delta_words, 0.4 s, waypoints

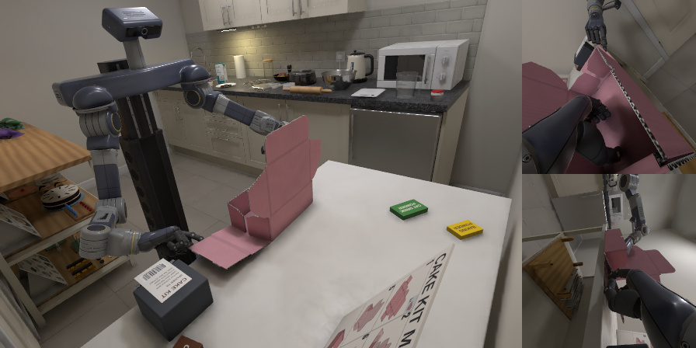R -249 535 602, 70 65 -29, 60 -32 73, 0, tips 33 78 94, 30 109 121, 5 40 64, -9 38 59, -22 37 54. L 21 528 814, 20 97 -17, 59 1 80, 59, tips 14 -11 124, 19 -84 125, 4 -85 125, -12 -86 121, -27 -88 109. Base. Camera 546, -5 45 89, 99 11 0

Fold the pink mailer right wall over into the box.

R right 17 up 31 away 2 tipaway 16 ccw 5 tipleft 3t500499500i497501500m500500500r500500500l500500500 L right 1 down 8 away 2 tipaway 1 open 2t500502500i502500501m500500500r500500500l500499500 B500500500
